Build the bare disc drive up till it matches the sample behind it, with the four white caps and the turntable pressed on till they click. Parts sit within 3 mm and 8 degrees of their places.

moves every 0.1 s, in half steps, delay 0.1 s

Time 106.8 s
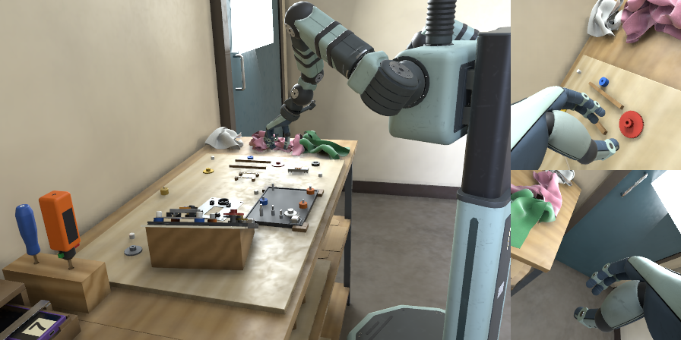C520 R625580662500600500426500568027t512519604i520560606m505559606r492534555e700547626 L510609604501600498588498452033t513483604i520438606m505438605r491466555e530511545

L426526565502500499500
L428528563501498497500
L440524550
L454518540
L467514527
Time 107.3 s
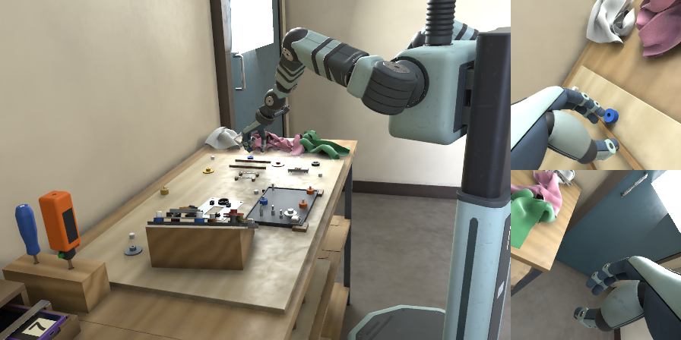C520 R625580662500600500426500568027t512519604i520560606m505559606r492534555e700547626 L492615620503600498588496453033t513483604i520438606m505438605r491466555e530527553

L478512517
L489506506
hold
L501500497
hold
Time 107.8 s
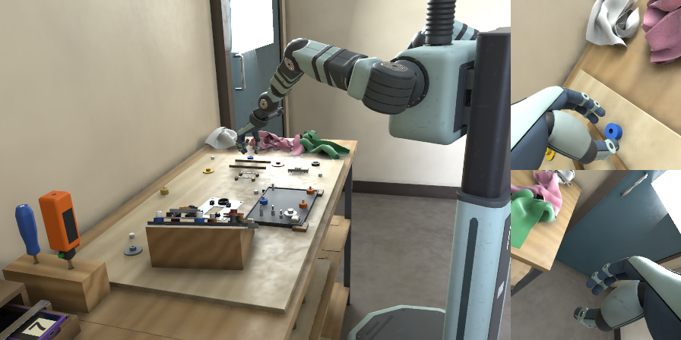C520 R625580662500600500426500568027t512519604i520560606m505559606r492534555e700547626 L489617622503600498588497453033t513483604i520438606m505438605r491466555e531532555

hold
L496506495
L494516494
L496522493502500499500
L499522496
L501520496
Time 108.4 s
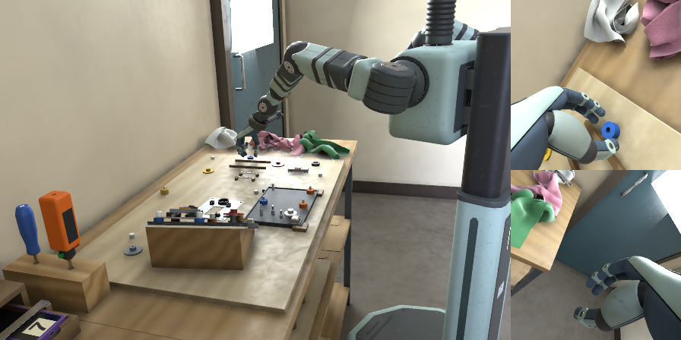C520 R625580662500600500426500568027t512519604i520560606m505559606r492534555e700547626 L488621622503600499588497453033t513483604i520438606m505438605r491466555e530535555

L501512497
Li500499500
L503508497
Li500498500m501500500
L503508495
